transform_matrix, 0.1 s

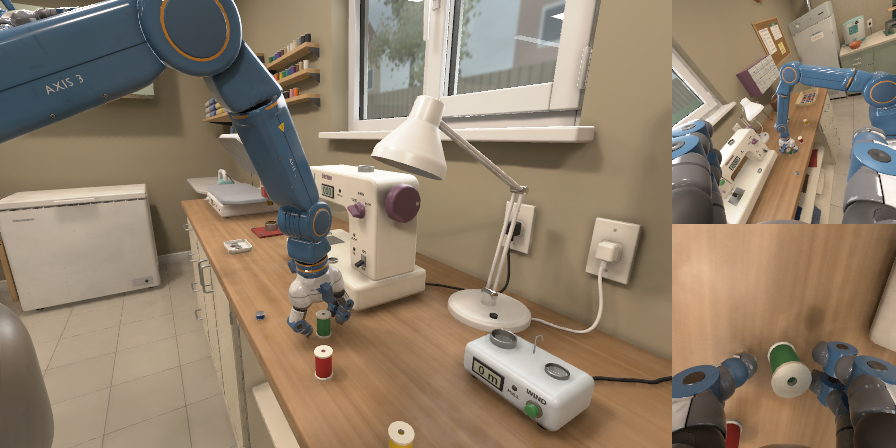R 446 -467 37, 20 -5 -98, 75 -63 19, 45, tips 0 -35 116, 15 33 117, -16 33 117. L 410 60 583, -27 -95 -16, -87 31 -38, 115, tips 0 72 116, 15 -71 117, -15 -71 117. Camera -104 -659 388, 93 27 -26, 28 -96 -1
right matrix: 0.629 0.751 0.201 0.446 0.772 -0.634 -0.048 -0.467 0.091 0.186 -0.978 0.037; gripper: 0.045; thumb: 0.000 -0.035 0.116; index: 0.015 0.033 0.117; middle: -0.016 0.033 0.117
left matrix: -0.407 -0.873 -0.269 0.410 -0.037 0.310 -0.950 0.060 0.913 -0.376 -0.159 0.583; gripper: 0.115; thumb: 0.000 0.072 0.116; index: 0.015 -0.071 0.117; middle: -0.015 -0.071 0.117

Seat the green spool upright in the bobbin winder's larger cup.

right matrix: 0.629 0.751 0.201 0.446 0.772 -0.634 -0.048 -0.469 0.091 0.185 -0.978 0.050; thumb: 0.000 -0.034 0.116
